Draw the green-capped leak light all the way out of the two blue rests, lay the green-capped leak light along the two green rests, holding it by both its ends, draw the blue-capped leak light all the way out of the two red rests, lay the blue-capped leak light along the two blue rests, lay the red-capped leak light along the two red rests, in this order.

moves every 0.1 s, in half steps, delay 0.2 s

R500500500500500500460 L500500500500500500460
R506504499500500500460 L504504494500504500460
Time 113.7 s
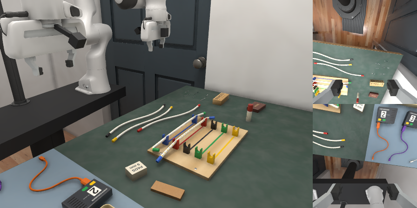C522 R433534390500600500450500414080e324449427 L497541510500600500550500587080e409449580

R515512500500502500460 L511510486500512500460
R530526499502504499500 L522524472500524500500
R547540498502506499460 L535534455500536500460
R565552497502506499476 L545544440500546500472
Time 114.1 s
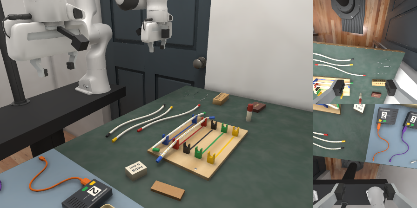C522 R437537390500600501448500414048e328449425 L500544507500600500558500581052e413449577

R573560497501508497500 L553552429500554500500
R576562498501508497500 L556556426500558500500
R578566497501508497500 L557558423499560498500
R580566496503510497500 L556556426497560499500
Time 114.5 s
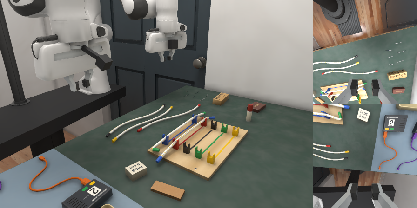C522 R452550390500600502443502418024e345454419 L511554492499600501586500551024e430454564

R580564496503510497500 L556556426497558499500
R580564496500508496500 L558556425497558499500
R579564499500508496500 L555556424499558498500
R580564496503510497500 L558556425499558498500
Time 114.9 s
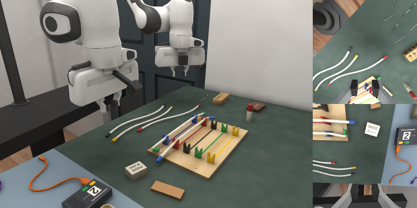C522 R470564389502600503438503422024e363463413 L524567475499600501600501507024e447466552

R580564496503510497500 L558556425497560499500
R573562497503508497500 L556554430497556499500
R565554499501506497500 L549546438497548499500
R553540495501506497500 L536536450499538498500
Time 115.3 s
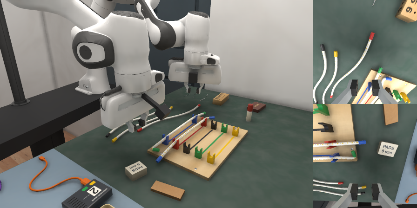C522 R487578388503600505433506426024e379478409 L536579459499600501592501462024e461484541

R537528498501504497500 L526524466499526498500
R520512500 L513510481497512497500
R507504501 L508504494
L503500501499500498500
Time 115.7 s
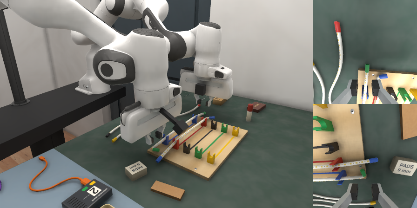C522 R495585388504600505430506429024e386487408 L542585451499600500582501443024e466496536

hold
L500500500
R502508499499498498500 L500508500
R503522501499496498500 L501522502500498500500
R502536504500494500500 L503536503
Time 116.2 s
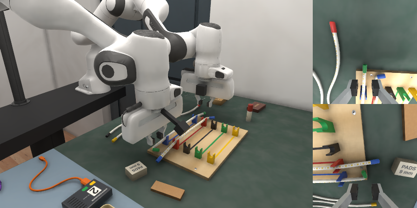C522 R495585388505600505431507428024e386487408 L542585451500600500582500443024e466497536

R504542505500494500500 L503544503500496500500
R503534503 L503536501
R501524502 L500524500
R500512500 L499510498
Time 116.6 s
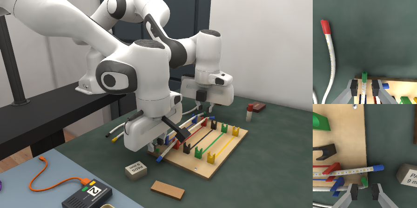C522 R496593389505600505434507426024e388492407 L543593452500600500583500445024e467501535

L499504498
hold
R500498500500500500476 L500500500500500500476
hold
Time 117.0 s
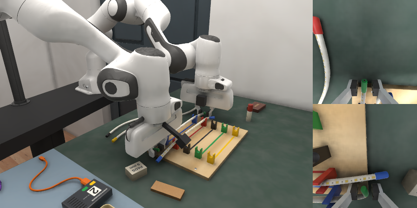C522 R496596389505600505434507426024e388493407 L543596452500600500583500445024e468502534

R500500500
hold
hold
hold
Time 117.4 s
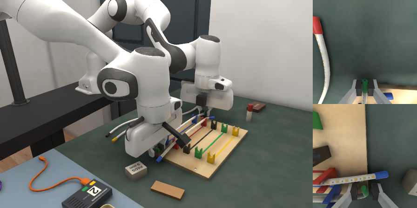C522 R496595389505600505434507426011e388492407 L543596451500600500583500445009e468502534

hold
hold
R500488500499498498500 L501488502499500498500
R500474500497498497500 L501474502497500497500
R499454498496496495500 L504458500493500494500
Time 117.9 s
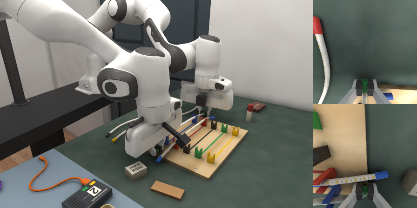C522 R496595389505600505434507425009e388492407 L543596452500600500583500445009e467501535

R504446494493494494500 L509452496490500492500
R521454475490494493500 L525456482487500486500
R543470460490492492500 L545470464484500483500
R560486444487490491500 L558492449481502482500
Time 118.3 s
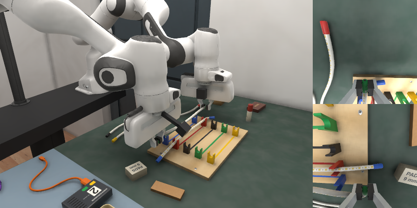C522 R497585388509600501437506423009e386487408 L545586451506600493583491445009e466495537

R568496438485490487500 L564502444479502479500
R567506440485492487500 L565508446479500479500
R559514446488492488500 L555516453483498482500
R544512462490494492500 L541516466487498486500
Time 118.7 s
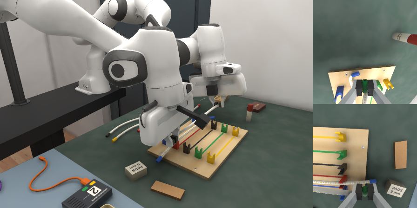C522 R510582376516598492443503418009e392500406 L557584440520596480580472447009e469507533

R527510472493496494500 L527512477491500489500
R512506488 L514506491
hold
L503502501
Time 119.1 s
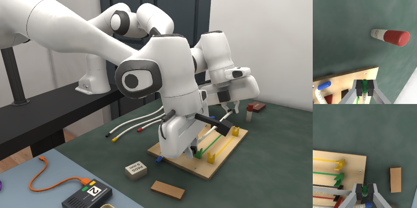C522 R519584368522597487447501415009e395510404 L565586433529592472577460450009e470518531

hold
hold
hold
R500506500 L501502502
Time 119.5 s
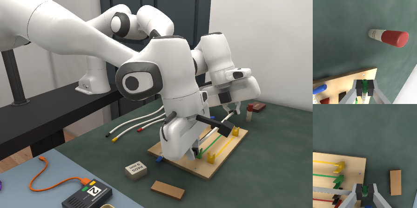C522 R519585368522597487447501415009e395510404 L565587433529591472577460450009e470519530

R498512501 L501508502
R496518502 L500514500
R496518502 L498518501
R498522501 L500520500
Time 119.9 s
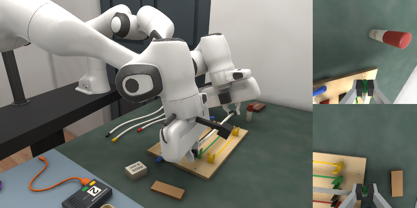C522 R519587369522597487447501415009e395511404 L565588433529591472577460450009e470519530

R498522501 L500520500
R500520500 L500518500
R500512500 L500512500
R500506500 L500508500
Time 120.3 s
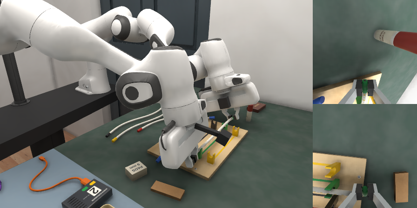C522 R518591369522597487447501415009e395513404 L565593433529591472577460450009e470522530

hold
R500500500
hold
hold
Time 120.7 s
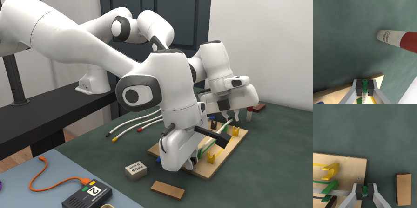C522 R518592369522597487447501415009e396513404 L565594433529591472577460450009e470523530

hold
hold
R500500500499500498513 L500500500500500500513
hold
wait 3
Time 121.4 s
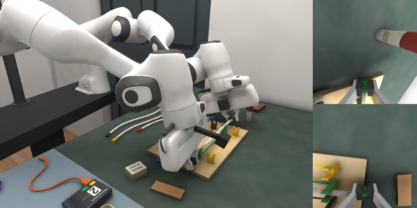C522 R518592369523596487447501415017e395513404 L565594433529591472577460450009e470523530

hold
hold
hold
hold
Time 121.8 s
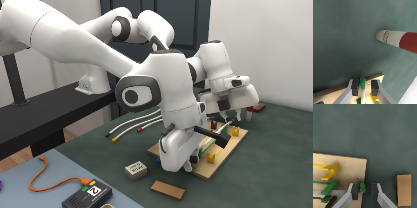C522 R518592369523596487447501415022e395513404 L565594433529591472577460450022e470523530

R498492501501498502503 L496492502503502501503
R495484503502496504500 L494484505506504499500
R491474504501488506500 L491476509511510499500
R486474509501480511500 L487476510513516500500
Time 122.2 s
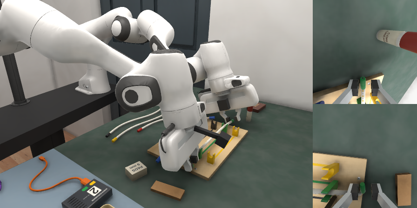C522 R518591369522597487448501415022e395512404 L565592433529592473577461449022e470520530

R483476510499468512500 L484474512516522501500
R478478510497458512500 L481476511518528501500
R476486511497452512500 L479484507518534501500
R475494514497450512500 L480492509518538501500
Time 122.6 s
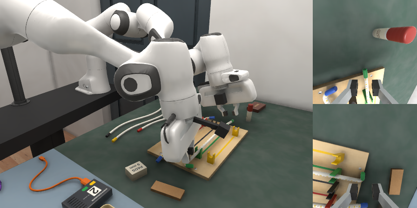C522 R515586371517598490466497406025e393506404 L562587435525594479568467434025e469514531

R475498512498448510500 L480494509516540501500
R475496512498448510500 L478494506514538502500
R476496509498448510500 L478496506514538502500
R475500514501446511500 L479496507515540504500
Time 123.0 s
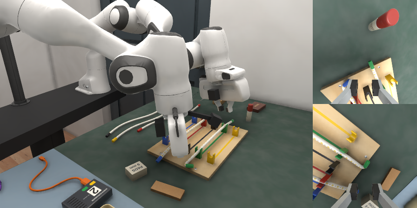C522 R509584373512599493506493400025e390500402 L557585437520597485545477414025e469510532

R475502512501448511500 L480496509513538505500
R476502511500448509500 L479500507511538504500
R475502514502448508500 L479502507511540504500
R474504510503448507500 L479502507511538506500
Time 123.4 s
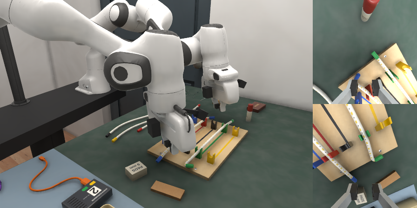C522 R504584376506600496547494412025e388497400 L552584439514599490517488402025e469508533

R477504508503454505500 L483500506511534506500
R483504510503462505500 L487500506509530505500
R488504508502472504500 L488502503504522505500
R491504504502482504500 L492504502503512503500
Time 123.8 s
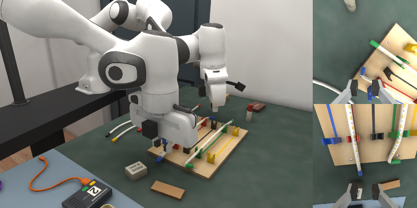C522 R498585378502600499577498436025e386494398 L548584440508600495488496401025e469508533

R496500500501492502500
hold
L501500502500500500500
hold
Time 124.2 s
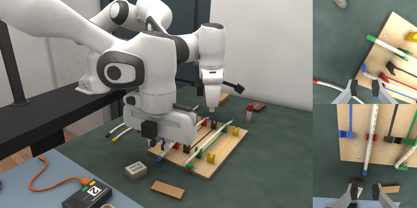C522 R497586379500600500584500446025e385493397 L547585440506600497479498402025e469508533

R500504500 L500502500499500503500
R500516500500504500500 L500514500498502505500
R501530502500506500500 L503530503495502509500
R501542502500506500500 L504540500496502511500
R500542500500506500500 L504540500497502508500
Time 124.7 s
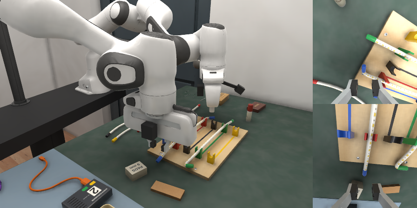C522 R497588379500600500583500444025e386495397 L547587441503600496478496402025e470511533

R500532500 L499534498498502505500
R501520502 L502520499
R503508501
L499502498
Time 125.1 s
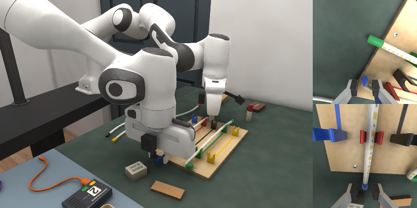C522 R497596379500600500581500442025e388499397 L548595441498600493477493403025e471518532

hold
R500498500500500500475 L500502500500500500475
R500500500
hold
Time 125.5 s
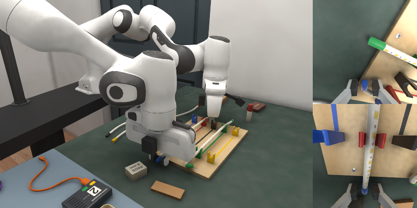C522 R497597379500600500581500442025e388499397 L548595441498600493477493403025e471518532

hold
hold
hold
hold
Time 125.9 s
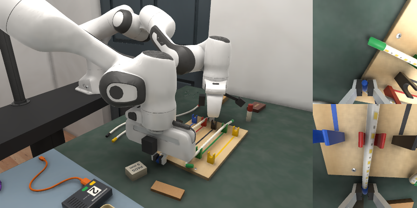C522 R497597379500600500581500442009e388499397 L548595441498600493477493403009e471518532

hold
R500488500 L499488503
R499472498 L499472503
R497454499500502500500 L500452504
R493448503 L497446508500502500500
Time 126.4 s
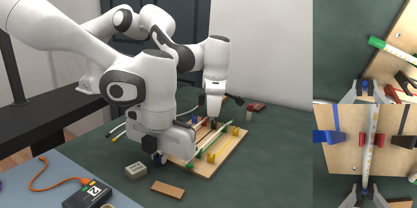C522 R497594379500600500581500442009e387498397 L548593441498600493477493403009e471516533

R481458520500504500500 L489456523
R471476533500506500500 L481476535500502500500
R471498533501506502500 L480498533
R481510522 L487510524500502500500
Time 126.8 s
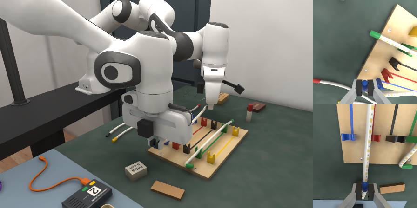C522 R493585383500600500579500439004e383489399 L545584445499600493476493403009e471503538

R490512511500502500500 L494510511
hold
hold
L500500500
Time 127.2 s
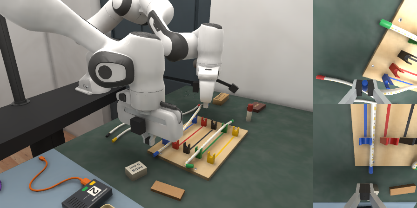C522 R491586386501600500578499437000e382486400 L543585449499600493475493403009e471499541

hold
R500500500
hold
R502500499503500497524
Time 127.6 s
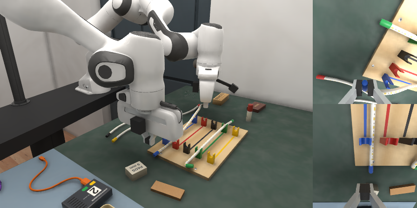C522 R491586386500600500578500437000e382486399 L543585449499600493475493403009e471499541

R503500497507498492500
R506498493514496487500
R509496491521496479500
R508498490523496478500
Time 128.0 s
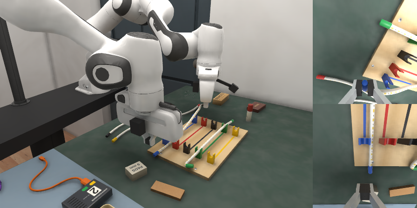C522 R491586386506600506579499439008e381486397 L543585449499600493475493403009e471499541

R507498490518496483500
R505498497512498488500
R502500499
R499502498502500499500
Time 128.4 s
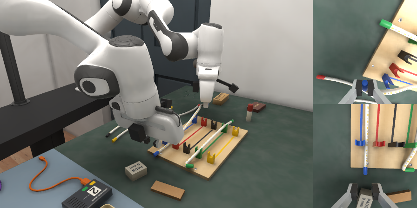C522 R493586384518596519580496440024e377487390 L543585449499600493475493403009e471499541

hold
hold
R504514505497502503500
R508530507494504507500
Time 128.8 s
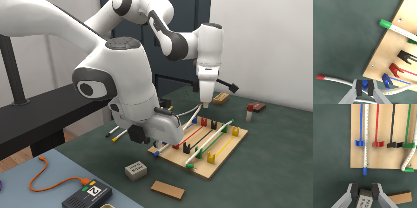C522 R493586384519596520580497440024e377487390 L543585449499600493475493403009e471499541

R509540511494502507500
R508538507495502504500
R505530506497502503500
R503520505
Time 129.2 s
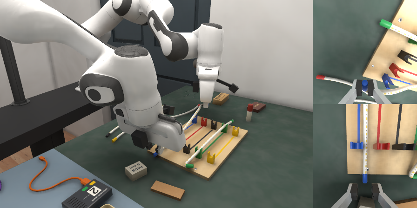C522 R495593386515598516579498439024e382492392 L543585448499600493475493403009e471499541

R503508501
hold
hold
R500500500500500500476
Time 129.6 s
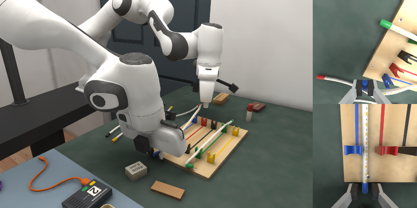C522 R495596386514598515579498439024e383493392 L543585449499600493475493403009e471499541

R500500500
hold
hold
hold
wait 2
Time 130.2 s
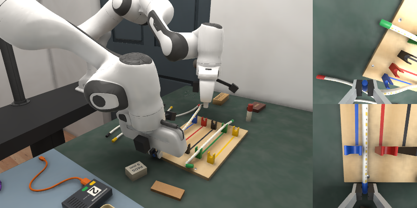C522 R495596386514598515579498438009e383493392 L543585449499600493475493403009e471499541

hold
R500490500 L500498500
R500476500 L500496500
R500460500 L500492500
R498450501 L500490500
R491456500
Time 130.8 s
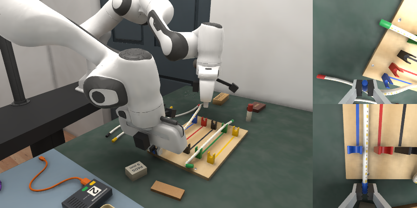C522 R495591386514598515579498438009e381491393 L543584449499600493475493403009e471499541

R485468500500502500500 L500502500
R480488500 L502510499
R480498500 L500510500
L500506500
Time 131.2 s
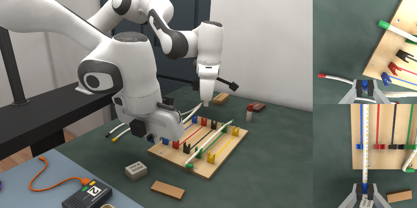C522 R492584386514598515578498438009e378485394 L543584449498600493475493403009e471499541

hold
R499500498
hold
R499500498
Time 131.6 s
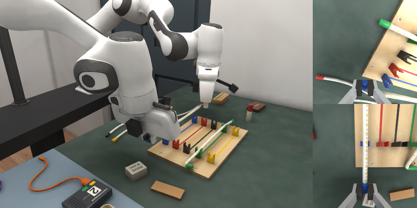C522 R491584386514598515578498438009e377484393 L543585448498600493475493403009e471500541

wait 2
R499506498 L503506501
R501510497 L501512502
R501516497 L501518502
R499520498 L501522502
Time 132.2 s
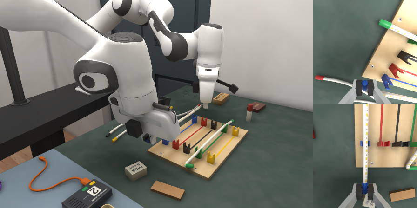C522 R491585386514598515578498438009e377484393 L543587448498600493475493403009e471500541

R500524500 L501524502
R502522499 L501524502
R502516499 L501518502
R499514498 L500514500
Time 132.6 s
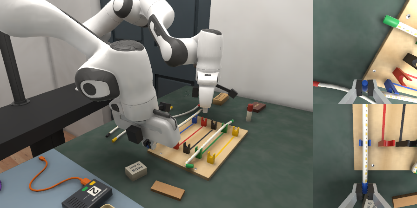C522 R491590386514598515578498438009e379487393 L543591448498600493475493403009e472502540

hold
hold
hold
R500500500500500500513 L500500500500500500513
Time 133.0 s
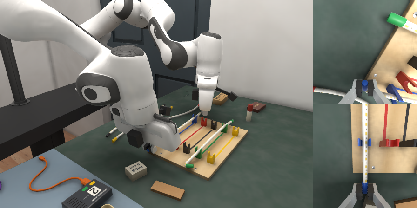C522 R491592386514598515578498438009e379488392 L543593448499600493475493403009e472503540

hold
hold
hold
hold
R500500500
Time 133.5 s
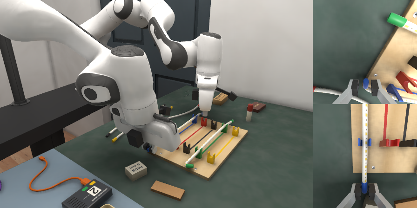C522 R491592386514598515578498438022e379488392 L543593448499600493475493403022e472503540

hold
hold
hold
R497488499499498503503 L501488502502498499503
